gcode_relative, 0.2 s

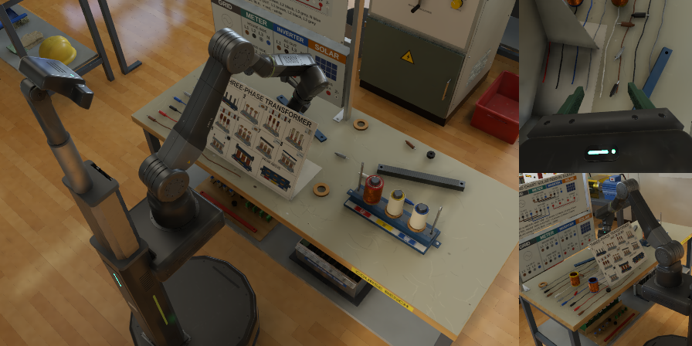R 599 -36 125, -13 48 -87, 96 27 0, 82. Base. Camera -434 -912 1437, 45 45 -77, 66 -75 -5

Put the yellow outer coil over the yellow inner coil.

G91 G1 X-2.5 Y47.7 Z-0.5 A0.5 B0.5 C0.9 S82.0
